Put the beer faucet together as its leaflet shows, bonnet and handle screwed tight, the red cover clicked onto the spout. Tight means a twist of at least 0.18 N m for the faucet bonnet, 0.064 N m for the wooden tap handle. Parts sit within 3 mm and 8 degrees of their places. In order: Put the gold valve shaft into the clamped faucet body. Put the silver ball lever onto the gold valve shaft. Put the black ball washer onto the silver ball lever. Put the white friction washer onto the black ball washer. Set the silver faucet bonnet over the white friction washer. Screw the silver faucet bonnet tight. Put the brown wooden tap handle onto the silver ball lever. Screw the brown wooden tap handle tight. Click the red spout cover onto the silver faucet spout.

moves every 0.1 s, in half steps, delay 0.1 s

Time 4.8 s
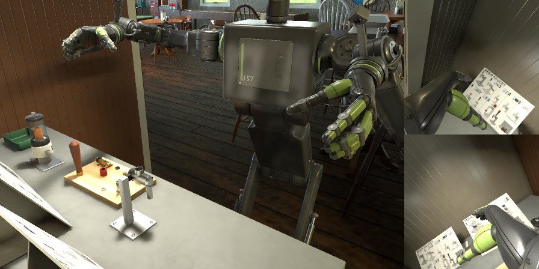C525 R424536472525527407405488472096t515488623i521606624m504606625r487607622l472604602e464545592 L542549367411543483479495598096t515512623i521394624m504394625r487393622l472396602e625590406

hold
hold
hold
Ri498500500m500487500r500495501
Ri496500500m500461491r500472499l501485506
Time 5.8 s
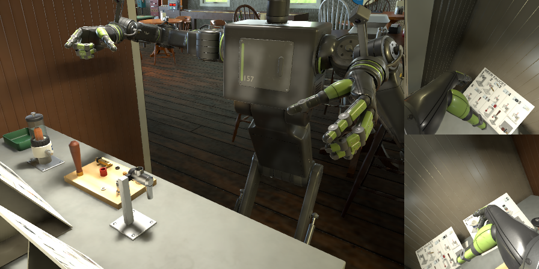C525 R424536472524527407405488472071t515488623i516604624m506544581r490540577l478539581e464545592 L542549367411543483479496598096t515512623i521394624m504394625r487393622l472396602e625590406

Rm500500498r500500496l501500495
Rl501501498
R504496498498498499500
R510490492494496494500
R517482487488494488500
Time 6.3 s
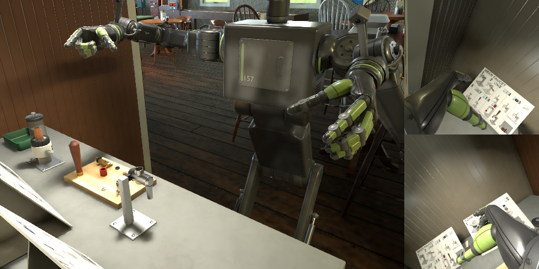C525 R425536472525526407405488471072t515488623i515606624m506544574r491540566l479539560e464545592 L542549367411543483479496598096t515512623i521394624m504394625r487393622l472396602e625590406

R522476483483492485500
R526468481479488480500e489496495
R530460478474486474500e484490488
R531454477471484468500e481496488
R531448477465482462500e476498485
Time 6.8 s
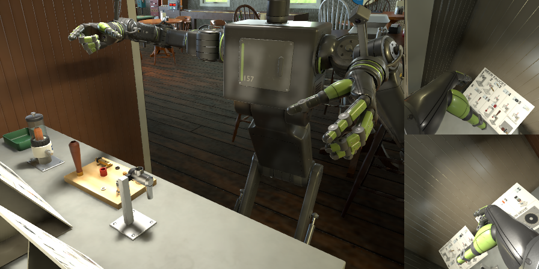C525 R431528467536505407407498464072t515488623i515606624m506544574r491540566l479539560e461544589 L542549367411543483479496598096t515512623i521394624m504394625r487393622l472396602e625590406

R526442481463482456500e475498483
R521440485460482450500
R515438488459482444500
R504440490458482439500
R491444492458484432500
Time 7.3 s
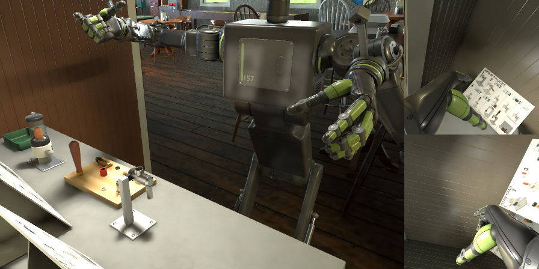C525 R437512462543460419417519447072t515488623i515606624m506544574r491540566l479539560e454543584 L542549367411543483479496598096t515512623i521394624m504394625r487393622l472396602e625590406

R478454494458484427500
R465470495459486421500
R454486495461490418500
R446508493466494414500
R442530490468498410500
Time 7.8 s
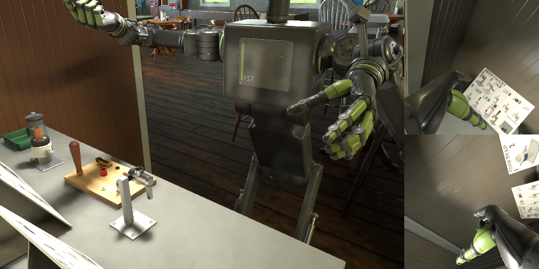C525 R429499461507414449448541425072t515488623i515606624m506544574r491540566l479539560e446542576 L542549367411543483479496598096t515512623i521394624m504394625r487393622l472396602e625590406

R445554487474502409500
R449578483481506409500
R461598483487510407500
R477614488493514409500
R489624495498518412500
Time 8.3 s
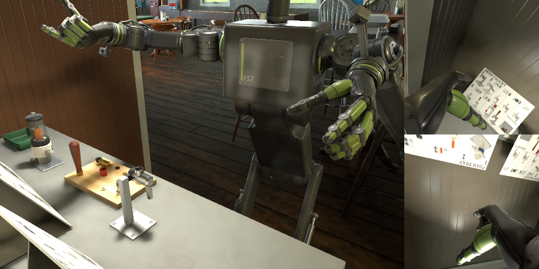C525 R410517458428436472490549413072t515488623i515606624m506544574r491540566l479539560e438543564 L542549367411543483479495598096t515512623i521394624m504394625r487393622l472396602e625590406

R499624506500520413500
R502620520496524411500
R502608532488528413500
R502592539478534414500
R502576543471540414500
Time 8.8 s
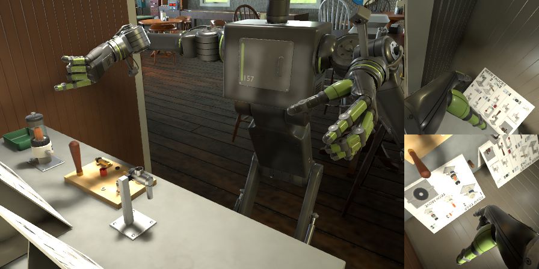C525 R407553462401511493512542410072t515488623i515606624m506544574r491540566l479539560e435544558 L542549367411543483479495598096t515512623i521394624m504394625r487393622l472396602e625590406

R504562543465546415500
R510548537464548421500
R514536530465546427500
R519524523466546432500
R519516519469544439500e512502522
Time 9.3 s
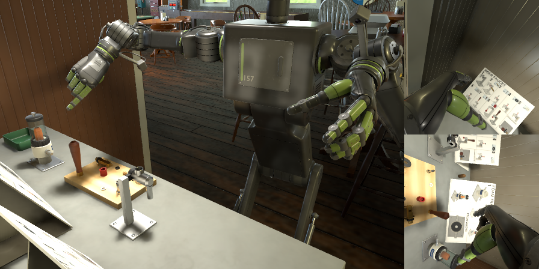C525 R410572473439578512491508401072t515488623i515606624m506544574r491540566l479539560e438543565 L542549367411543483479496598096t515512623i521394624m504394625r487393622l472396602e625590406

R519508514472542445500e511504521
R519502512475538449500e511506516 Le498500499
R515496509478532456500
R513494506483528463500
R511494505487524468500
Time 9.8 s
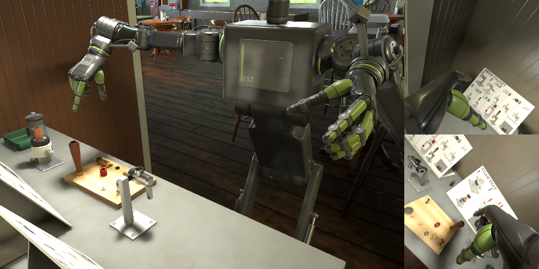C525 R416576476489599502455497411072t515488623i515606624m506544574r491540566l479539560e442543570 L542549367411543483479496598096t515512623i521394624m504394625r487393622l472396602e625590406

R510492504489518477500
R507494504492512483500
R505496503496508491500
hold
hold
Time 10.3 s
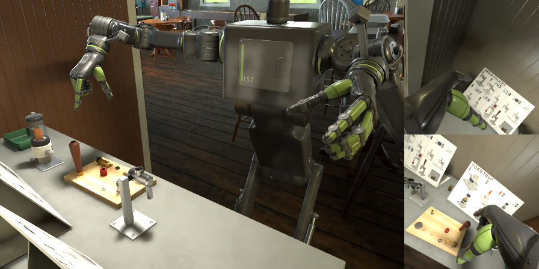C525 R419575476510599493441500419072t515488623i515606624m506544574r491540566l479539560e443543572 L542549367411543483479496598096t515512623i521394624m504394625r487393622l472396602e625590406

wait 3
R504496500
hold
R503496502
hold
hold
R502514508t500504501i500496501 Lt500496501i500504501m500505500r500505500l500503502
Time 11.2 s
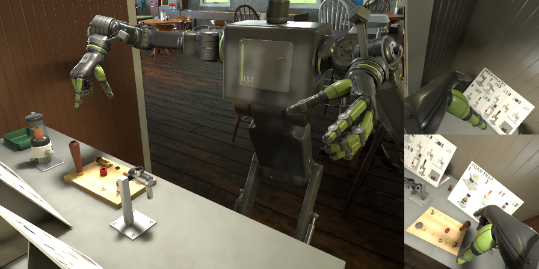C525 R419575476510599493441500419072t515488623i515606624m506544574r491540566l479539560e443543572 L542549367411543483479496598096t515512623i521394624m504394625r487393622l472396602e625590406

R499536516t500512502i500489502
R498560527t500512501i500486501e523506528 Lt500496501i500507501m500505500r500505500l500503502e499500502
R496580533t500512500i500487500e525504532 Lt500494500i500506500m500505500r500505500l500504502
R496594533t500510500i500489500e525500532 Lt500494500i500505500m500505500r500505500
R496600533t500511500i500488500e517498522 Lt500495500i500504500m500505500r500505500l500503501
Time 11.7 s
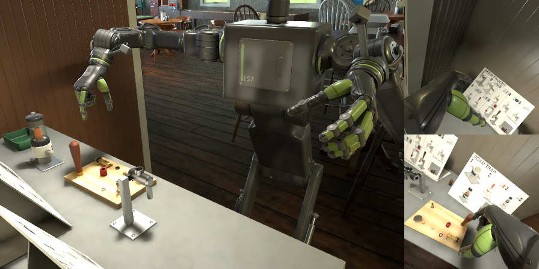C525 R418587481510599493441500419050t515501625i515590625m506544574r491540566l479539560e447544578 L542549367411543483479495598090t515506624i521403626m504400625r488400622l472400605e625590406

R496588526t500512500i500488500e509500512 Lt500495500i500505500m500505500r500505500
R498570515t500510500i500488500 Lt500494500m500505500r500505500
R501552503t500509500i500488500 Lt500495500i500504500m500505500r500505500l501510503
R500534493t500509500i500495500 Lt500495500i500505500m500505500r500505500l501515503
R500516493t500509500i500495500 Lt500495500m500505500r500505500
